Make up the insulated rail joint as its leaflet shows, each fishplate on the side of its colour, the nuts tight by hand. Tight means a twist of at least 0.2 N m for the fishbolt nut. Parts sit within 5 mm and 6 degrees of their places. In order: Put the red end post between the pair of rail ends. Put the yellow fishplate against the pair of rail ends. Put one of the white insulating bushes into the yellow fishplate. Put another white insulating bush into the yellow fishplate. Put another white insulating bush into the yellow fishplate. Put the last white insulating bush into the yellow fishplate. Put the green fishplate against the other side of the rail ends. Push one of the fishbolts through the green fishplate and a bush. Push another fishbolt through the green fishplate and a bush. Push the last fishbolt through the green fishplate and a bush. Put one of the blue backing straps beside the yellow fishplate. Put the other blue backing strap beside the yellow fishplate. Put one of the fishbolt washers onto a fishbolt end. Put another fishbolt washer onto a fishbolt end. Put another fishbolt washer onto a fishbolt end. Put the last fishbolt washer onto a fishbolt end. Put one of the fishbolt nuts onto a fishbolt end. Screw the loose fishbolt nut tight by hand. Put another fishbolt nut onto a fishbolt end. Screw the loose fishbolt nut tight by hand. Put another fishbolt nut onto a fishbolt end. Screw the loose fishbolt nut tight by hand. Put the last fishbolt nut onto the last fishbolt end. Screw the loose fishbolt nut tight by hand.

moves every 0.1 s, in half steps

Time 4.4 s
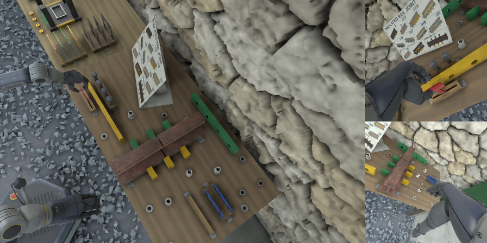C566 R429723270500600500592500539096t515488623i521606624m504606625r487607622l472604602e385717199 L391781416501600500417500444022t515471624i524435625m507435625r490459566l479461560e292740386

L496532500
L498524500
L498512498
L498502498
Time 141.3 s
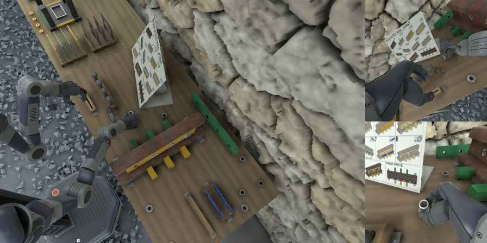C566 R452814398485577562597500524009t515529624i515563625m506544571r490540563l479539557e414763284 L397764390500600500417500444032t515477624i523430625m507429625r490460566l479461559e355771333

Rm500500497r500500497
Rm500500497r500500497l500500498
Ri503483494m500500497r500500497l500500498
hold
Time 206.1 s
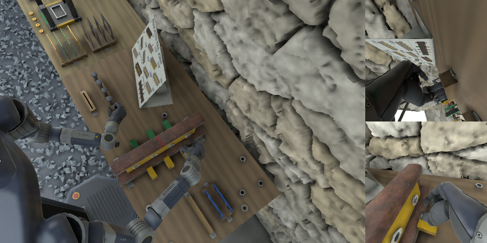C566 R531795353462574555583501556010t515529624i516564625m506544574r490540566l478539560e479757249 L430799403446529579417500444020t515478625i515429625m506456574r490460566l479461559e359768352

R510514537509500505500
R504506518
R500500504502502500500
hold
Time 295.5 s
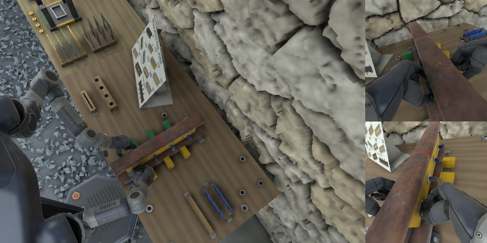C566 R468798320446568548580526554006t514531624i515562626m506543573r490541565l479539558e403765254 L457797337528590465417504444025t514480624i516426625m506455563r490457556l478459551e370737397

L489498511
L486496518i500501500m500501502r500501502l500501502
L484496518i499501500m500501506r500502504l500501503
L487498513t501501500m500502507r501503505
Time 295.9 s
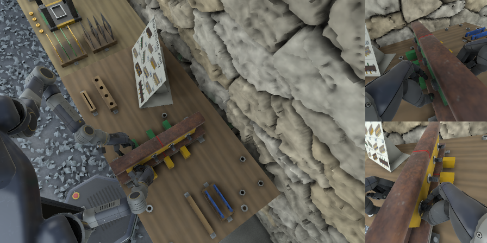C566 R468798320446568548580526554006t514531624i515562626m506543573r490541565l479539558e403765254 L454797340528590465417504444024t514480624i516426625m506456567r490459559l478460553e366733399

Li499500500m500501507r500501506l501501505
Lm500500505
Lm500500504r500500504l500500503
Ll500500502
Lm500500501r500500502
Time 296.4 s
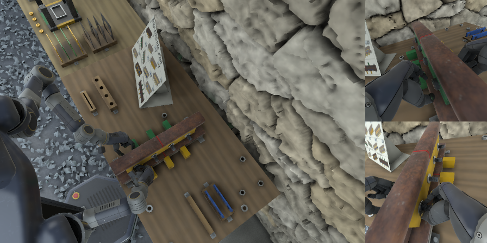C566 R468798320446568548580526554006t514531624i515562626m506543573r490541565l479539558e403765254 L454797341528590465417504444025t515481624i515426625m506457574r490460565l478460558e365733399

R500498496 Lr500500501
R510492483 Ll501500501
R519490470
R514492477
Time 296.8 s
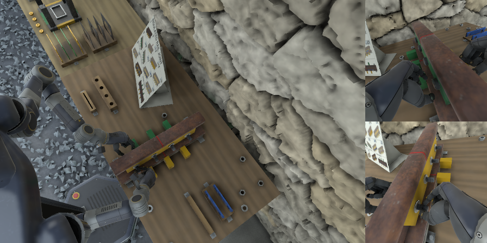C566 R470796317445568548580526554005t515532624i515562626m506543573r490541565l479539559e405766254 L454797341528590465417504444025t515481624i515426625m506457574r490460566l479461559e365733399

Rt500497500i500503500m500500502r500499501l500500501
hold
R500500498
hold
Rt500494501i500508501m500500505
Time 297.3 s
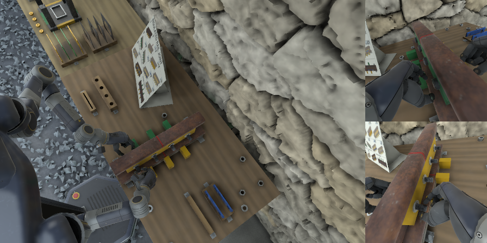C566 R471796316445568548580526554010t515529624i515565625m506543575r490540566l479539559e405766254 L454797341528590465417504444025t515481624i515426625m506457574r490460566l479461559e365733399

Rt500482502i501518502m499503521
Rt500472501i503528501m498525542
Rt500466498i506531498m500556543
Ri506520498m500552526
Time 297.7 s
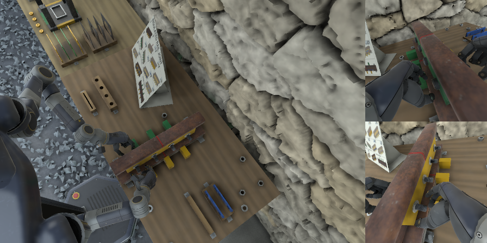C566 R471796316445568548580526554064t515501626i519594627m504568618r490540566l479539559e405766254 L454797341528590465417504444025t515481624i515426625m506457574r490460566l479461559e365733399

Rt500486497i505512497m502537507
Rm501516500
hold
R502496498t500504501i501497500m500494500 L498498500t500505500i500495500
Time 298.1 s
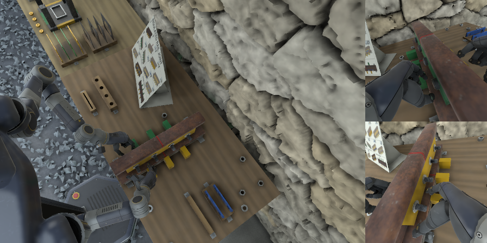C566 R471796316445568548580526554096t515488623i523602626m506605626r490540566l479539559e405766253 L454797341528590465417504444025t515481624i515426625m506457574r490460566l479461559e365733399

R514482495498500498500t500512502i501491500m500489500 L494494505t500513500i500486500
R531470489495500494500t500513501m500489500 L493490509t500521500i500479500
R557474482491498489500t500512500i500495498m500489500 L496488517498500498500i500483500
R580484476488498485500t500510500i500493499m500488500 L500488520494500497500
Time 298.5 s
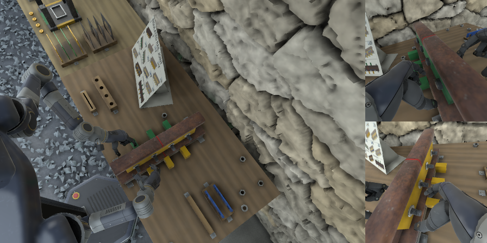C566 R476792315448571546581525553078t515500625i524592626m506594626r490540566l479539559e414770250 L453795343528589465417504444050t515497625i515408626m506457574r490460566l479461559e363730400

R590496475488498483500t500511500i500489500m500488500 L508494517489500495500
R592506475488498483500t500512500i500488500m500488500 L513502513485500493500e486488503
R590510475486496483500t500510500i500489500m500488500 L517504510485500491500
R588510473486498483500t500510500i500488500m500487500 L517504510485500491500
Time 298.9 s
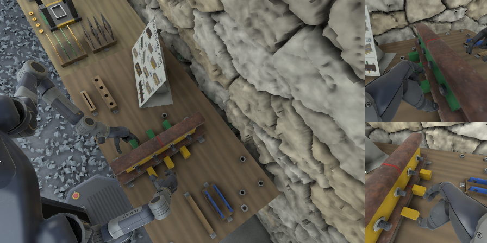C566 R499793308457583536582520553047t515515625i524578625m506577626r490540566l479539559e435772242 L456795347532584456417503444058t515503624i515403625m506457574r490460566l479461559e359727400

R590510473488498481500t500509500i500488500m500488500 L517506510485500491500
R590510475488498481500t500510500i500492500m500494500 L519506510485500491500
R588510475486498481500t500509500i500494500m500496500e572484475 L519506510485502491500
R588510475486498481500t500504500e570480475 L517508510485502491500
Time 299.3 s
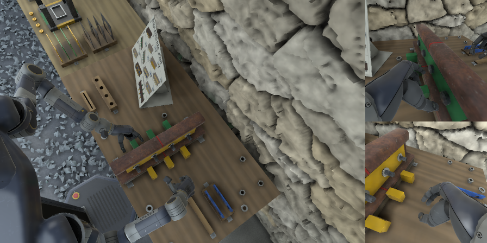C566 R520795302468591526584514553025t515526625i524567626m506566626r490540566l479539559e451770237 L461796349537576446417501445058t515503624i515403625m506457574r490460566l479461559e357730399

R590512475486498483500t500503499i500497499m500497499 L513506507487500493500
R588512475488498483500t501510497i499494498m500494498r500501498l500501498 L509502505492500497500
R588510475488498481500t500501500i500499500m501500500r500500501l501500500 L504500502496500498500
R588510475486498481500i500501501r500500501l500500501
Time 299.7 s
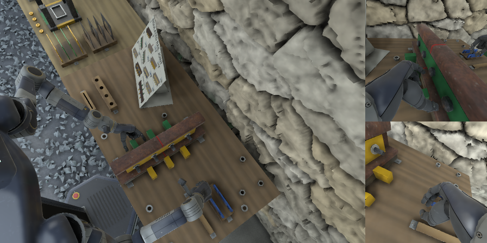C566 R540798297480597516584509554013t516533623i523562624m506561625r490540565l479539558e465765233 L463797350539571441417500445058t515503624i515403625m506457574r490460566l479461559e356732397

R588510475486498481500m500503501
R588510475488498481500
R588512475488498481500
R584512478486498483500
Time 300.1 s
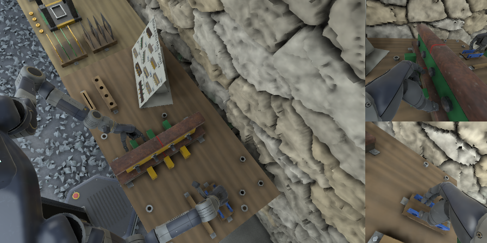C566 R561801291492600506584503555019t515529625i524564626m506564625r490540566l478539560e477758234 L463797350539571441417500445058t515503624i515403625m506457574r490460566l479461559e356732397

R566508481488498485500
R545504486493500489500
R521502492497500494500
hold
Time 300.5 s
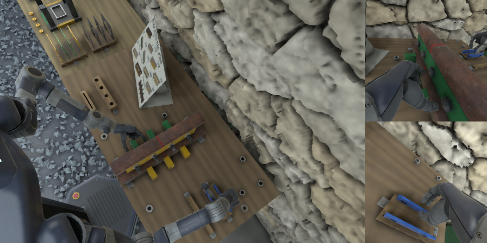C566 R572803288499600500583501555019t515529625i524564626m506564625r490540566l478539560e483753236 L463797350539571441417500445058t515503624i515403625m506457574r490460566l479461559e356732397

hold
hold
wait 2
R496498500 L498500500
hold
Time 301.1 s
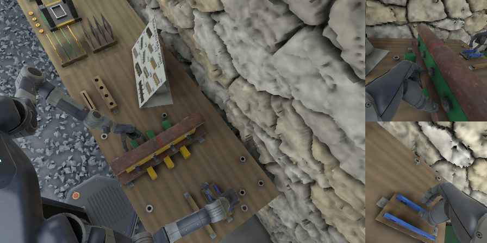C566 R572803288500600500583500555019t515529625i524564626m506564625r490540566l478539560e483754236 L463797350539571441417500445058t515503624i515403625m506457574r490460566l479461559e356732397

L498500500
hold
hold
R500518500
R500536500
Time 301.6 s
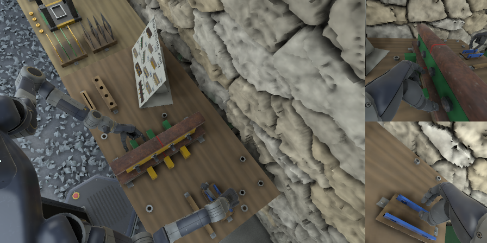C566 R572803288500600500583500555019t515529625i524564626m506564625r490540566l478539560e483754236 L463797350539571441417500445058t515503624i515403625m506457574r490460566l479461559e356732397

R498536500
R498526500
R498514500
R498504498
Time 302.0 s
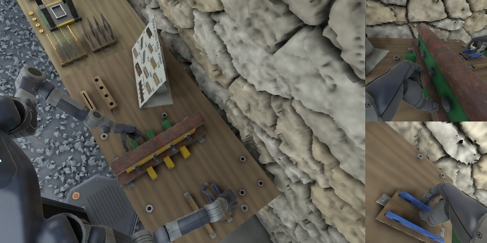C566 R572811288500600500583500555019t515529625i524564626m506564625r490540566l478539560e482754237 L463797350539571441417500445058t515503624i515403625m506457574r490460566l479461559e356732397

hold
hold
Rt500506500i500494500m500495500
hold
Rt500506500i500494500m500494500
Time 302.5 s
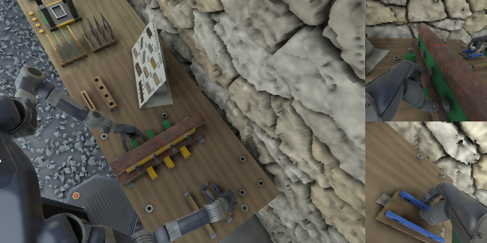C566 R572811288500600500583500555014t515532625i524561626m506562626r490540566l478539560e482754237 L463797350539571441417500445058t515503624i515403625m506457574r490460566l479461559e356732397

Rt500505500i500494500m500494500
Rt500505500i500494500m500495500
Rt500505500i500493500m500494500
Rt500502499i500497499m500499499
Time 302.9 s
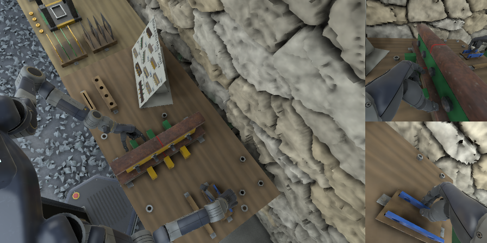C566 R572811288500600500583500555003t515537625i524555627m506555626r490540566l478539560e482754237 L463797350539571441417500445058t515503624i515403625m506457574r490460566l479461559e356732397

Rt501512496i498493497m500495497r500500499l501500499
Rt502521491i497489495m499491494r500500497l501500497
Rt503526488i496486493m499488493
Ri496486494m499488494r500500497l501500497
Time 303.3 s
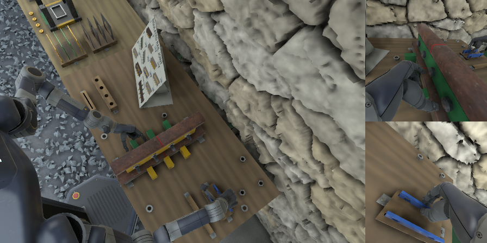C566 R572811288500600500583500555000t515539624i524554626m506555625r490540564l479539557e482754237 L463797350539571441417500445058t515503624i515403625m506457574r490460566l479461559e356732397

Rt503524489r500500497l501500497
hold
Rr500500497l500500498
Rr500500497l500500498
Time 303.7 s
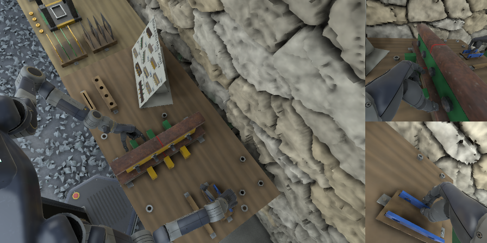C566 R572811288500600500583500555000t515539624i523555626m506555625r491540560l479539555e482754237 L463797350539571441417500445058t515503624i515403625m506457574r490460566l479461559e356732397

hold
Rr499501498l500501498
R500496498
hold
